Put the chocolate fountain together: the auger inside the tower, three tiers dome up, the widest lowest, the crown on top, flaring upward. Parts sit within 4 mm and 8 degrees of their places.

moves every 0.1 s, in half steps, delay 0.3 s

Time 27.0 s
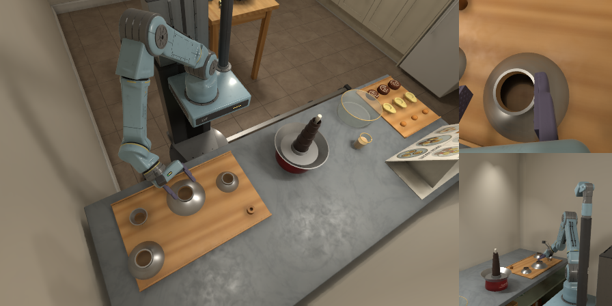C558 R474687321563558447436500424072e455595397

hold
R500512498
R500526498
R502536498
R504538501
R506530503
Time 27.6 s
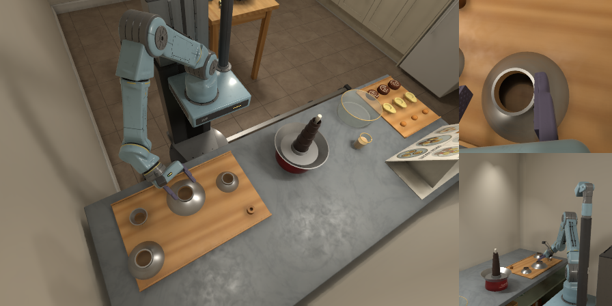C558 R474689321562558447435500424072e455595397

R505516505
hold
R500502502
R500502500500500500460
R500502500500500500460
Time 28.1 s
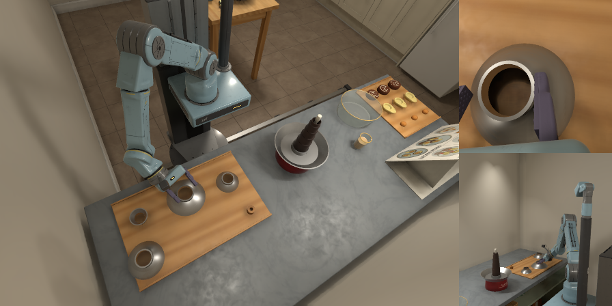C558 R475696321562558447435500424072e453600393

R500502500500500500460
R500502500500500500460
R500502500500500500490
R500502500500500500490
R500502500500500500490
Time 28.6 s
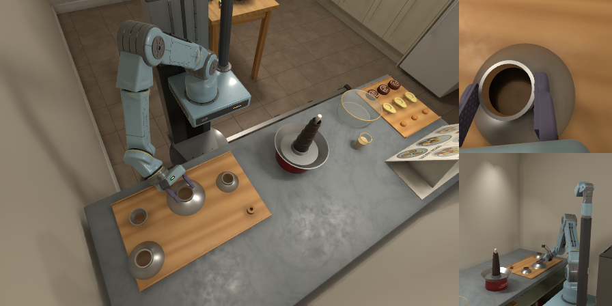C558 R475696321562557447435500424058e453600393

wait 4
R500488500
R500468500
R506438503
R515416505500498500500
R533406511500494500500
R552410519500488500500
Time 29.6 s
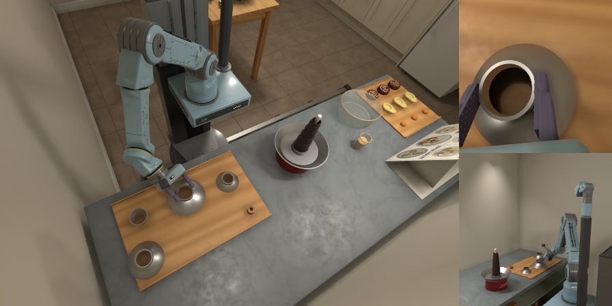C558 R475693321562557447435500424058e454598394

R568422528500484500500
R582432532500482498500
R587440535500482498500
R591442535500482500500
R589446535500480500500
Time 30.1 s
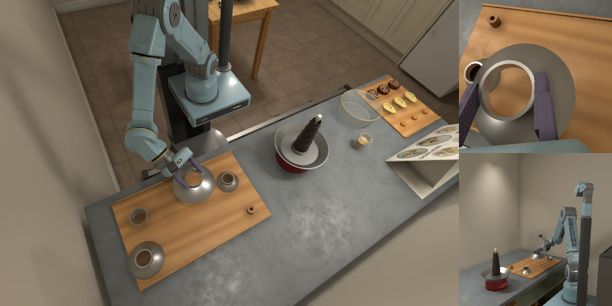C558 R486671326566558452442500419058e464584407

R591444535500480500500
R587446535500482500500
R591444537500480500500
R591444535500480498500e523484534
R587444535500480498500
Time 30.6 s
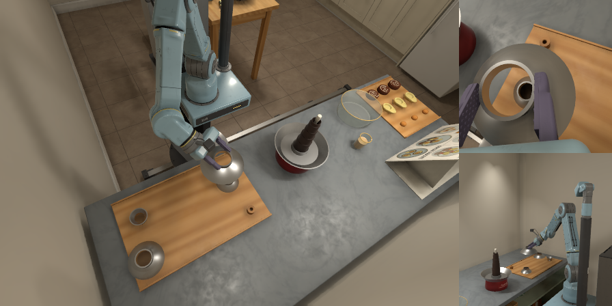C558 R508657335573558463455500411058e475576418

R587444537500480500500
R591444537500480500500
R591446537500480500500
R591450535500480500500
R593462536500482498500
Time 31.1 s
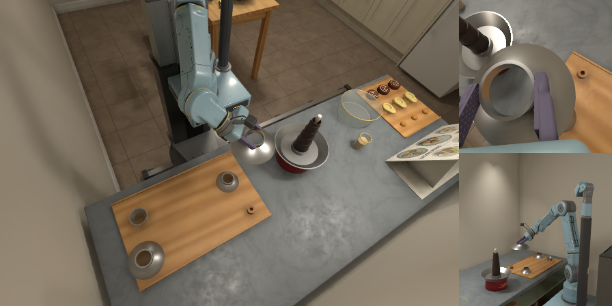C558 R532642345579558477472500404058e483572427

R597472538500482498500
R599484541500482500500
R603492541500482500500
R601498541500484500500
R595500540500486500500
